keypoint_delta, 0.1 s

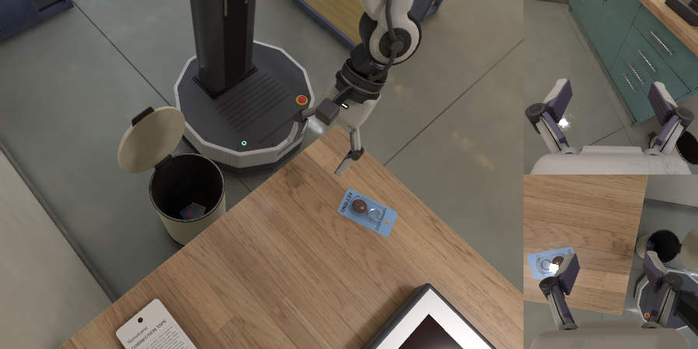R 128 586 308, -30 88 -38, -80 -1 60, 82. L 638 632 749, 13 32 -94, -93 -28 -22, 96. Camera 1593, 6 91 41, 100 -6 0

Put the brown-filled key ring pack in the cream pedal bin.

R542504470516499500508504489 L500500500499500500499499500
